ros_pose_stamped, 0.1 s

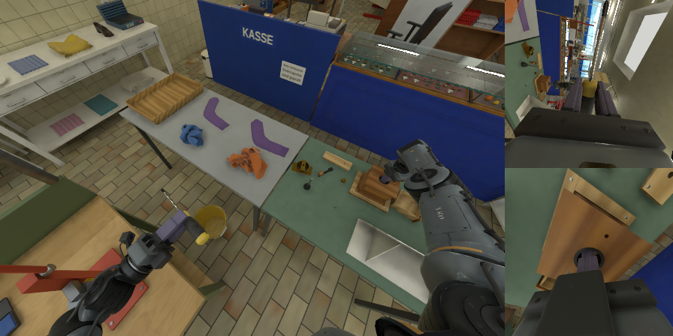R 304 -810 102, 0 0 -100, 94 -33 -1, 0. L 408 84 430, 42 -90 9, -3 8 100, 27. Base. Camera 222 -29 875, 48 -22 -85, -42 -91 0
right_pose: {position: {x: 0.3035, y: -0.8101, z: 0.1016}, orientation: {x: -0.817, y: -0.577, z: 0.002, w: 0.002}}
right_gripper: {position: 0.0000}
left_pose: {position: {x: 0.4077, y: 0.0842, z: 0.4297}, orientation: {x: 0.660, y: 0.148, z: 0.159, w: 0.719}}
left_gripper: {position: 0.0266}
base: {forward: 0.0000, left: 0.0000, turn_left: 0.000}

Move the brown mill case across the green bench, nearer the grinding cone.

right_pose: {position: {x: 0.3037, y: -0.8103, z: 0.1014}, orientation: {x: -0.817, y: -0.577, z: 0.001, w: 0.000}}
right_gripper: {position: 0.0220}
left_pose: {position: {x: 0.4077, y: 0.0841, z: 0.4300}, orientation: {x: 0.660, y: 0.147, z: 0.159, w: 0.720}}
left_gripper: {position: 0.0000}
base: {forward: 0.0000, left: 0.0001, turn_left: 0.000}
